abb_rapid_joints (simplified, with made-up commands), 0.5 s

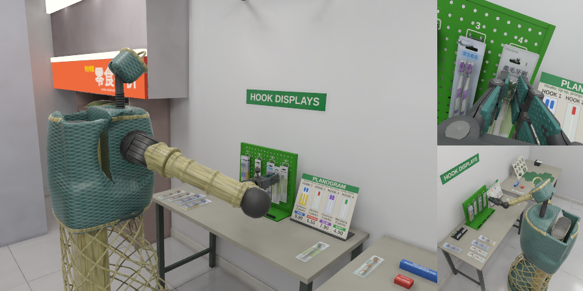R joints 58 62 99 117 -33 52 105, 828 -277 237, 100 9 2, 9 -100 1, 16. Torso joints 695. Base. Camera -499 -1481 798, 59 78 -21, 80 -60 2
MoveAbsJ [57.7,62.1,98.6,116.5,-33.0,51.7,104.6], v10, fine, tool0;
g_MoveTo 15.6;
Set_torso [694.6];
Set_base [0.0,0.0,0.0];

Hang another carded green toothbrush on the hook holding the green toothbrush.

MoveAbsJ [58.4,60.4,98.6,114.3,-32.5,51.4,104.9], v40, fine, tool0;
g_MoveTo 12.7;
